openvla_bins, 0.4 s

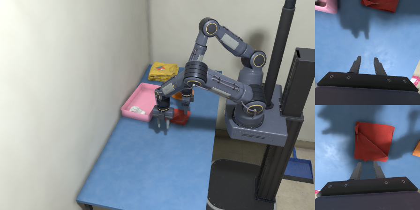R 177 33 1739, 3 80 60, 17 -60 78, 35. L 35 115 1569, 3 80 61, 96 14 -23, 38. Base. Camera 1159, -3 -80 -60

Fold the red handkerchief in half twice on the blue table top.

133 150 135 129 153 147 81 128 128 128 128 128 128 89 128 128 128
